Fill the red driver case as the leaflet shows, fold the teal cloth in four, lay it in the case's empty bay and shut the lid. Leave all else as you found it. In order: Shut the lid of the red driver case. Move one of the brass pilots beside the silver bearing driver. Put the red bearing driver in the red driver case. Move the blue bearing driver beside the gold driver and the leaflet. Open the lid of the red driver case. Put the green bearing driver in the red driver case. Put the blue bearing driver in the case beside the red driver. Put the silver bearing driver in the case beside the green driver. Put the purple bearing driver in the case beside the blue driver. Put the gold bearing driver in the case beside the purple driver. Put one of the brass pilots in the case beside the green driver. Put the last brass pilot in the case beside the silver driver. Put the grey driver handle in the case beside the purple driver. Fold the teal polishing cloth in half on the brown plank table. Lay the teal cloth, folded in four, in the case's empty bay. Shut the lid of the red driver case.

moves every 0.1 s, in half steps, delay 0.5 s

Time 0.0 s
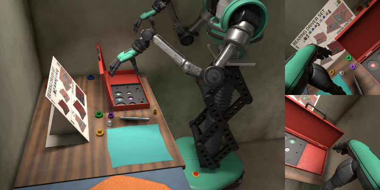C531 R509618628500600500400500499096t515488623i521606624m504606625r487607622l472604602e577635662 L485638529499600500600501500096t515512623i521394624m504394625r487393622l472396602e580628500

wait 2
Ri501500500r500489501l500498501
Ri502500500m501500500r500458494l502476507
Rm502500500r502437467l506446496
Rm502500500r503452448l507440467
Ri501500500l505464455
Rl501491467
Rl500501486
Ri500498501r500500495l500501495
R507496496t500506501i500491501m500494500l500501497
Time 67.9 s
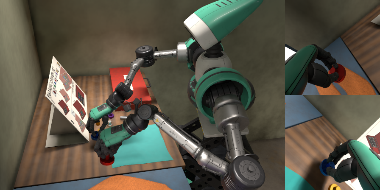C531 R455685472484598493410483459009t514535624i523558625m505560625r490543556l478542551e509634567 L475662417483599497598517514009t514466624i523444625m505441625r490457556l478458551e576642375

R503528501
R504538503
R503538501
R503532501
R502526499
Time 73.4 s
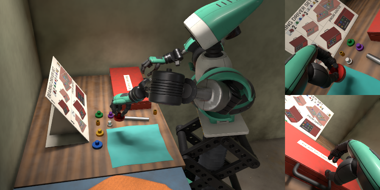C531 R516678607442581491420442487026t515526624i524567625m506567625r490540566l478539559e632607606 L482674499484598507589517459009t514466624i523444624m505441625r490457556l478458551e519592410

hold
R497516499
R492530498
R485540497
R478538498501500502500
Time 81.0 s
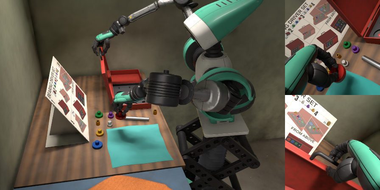C531 R447638592482598497403482483023t515531623i524569625m506569625r490540565l479540558e556564597 L482675499485599508589517458009t514466624i523444625m506440625r490457556l478458551e519592409

R506494503
R511476503
R522458504e534488504
R537446505t500505500e551486506
R567456509t500509500
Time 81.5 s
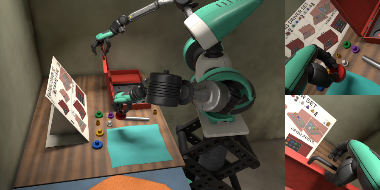C531 R447637592482598498403482483035t515522623i524572626m506572625r490540566l478540559e556564596 L482675499485599508589517458009t514466624i523444625m506440625r490457556l478458551e519592409

R590470515t500509500
R605478518
R605480518
R589484513
R564488509e565506499
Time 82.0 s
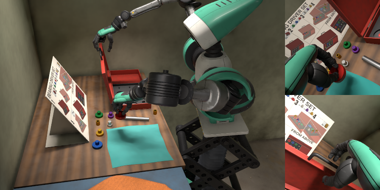C531 R452629594483598497403482483043t515514625i524572626m506572625r490540566l478540559e566561597 L482675500485599508589517458009t514466624i523444625m506440625r490457556l478458551e519592409

R532494505
hold
R501502502
hold
Lt501483494i499505497
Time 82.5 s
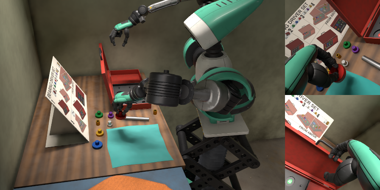C531 R474625597482598497403482483036t515521625i524572626m506572625r490540566l478540559e586560597 L482674500485599508589517458009t514466624i523444625m506440625r490457556l478458551e519592409

hold
hold
R494500494499498503500
R486500483497494506500
R474500464495490512500
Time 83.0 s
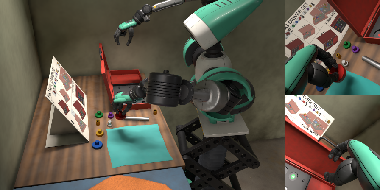C531 R478624598483598497403483483036t515521625i524572626m506572625r490540566l478540559e590560598 L482675500485599508589517458009t514466624i523444625m506440625r490457556l478458551e519592409

R461498444493484520500e479516525
R449496427492480527500e472522533
R443490415489480533500e467534543
R440482410485482540500e463548554
R441472412481486544500e462560559
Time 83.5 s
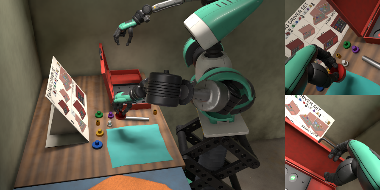C531 R476624596480598496404480481036t515521625i524572626m506572625r490540566l478540559e589562600 L482675500485599508589517458009t515466624i523444624m506441625r490457556l478458551e519592409

R444462421479494545500
R451456438479506545500e464584563
R458454461479518541500e468598563
R469458494480528534500e473612560
R482470526482538521500e481618553
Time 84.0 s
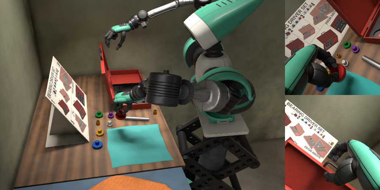C531 R462622576458589482417454470036t515521625i524572626m506572625r490540566l479540559e581570610 L482675499485599508589517458009t515466624i523444624m506441625r490457556l478458551e519592409

R497488554486544508500e492620543
R513514575489546492500e499622532
R531538590493546479500e513624525
R550558596496542468500e521624514
R568576593499534457500e529614503
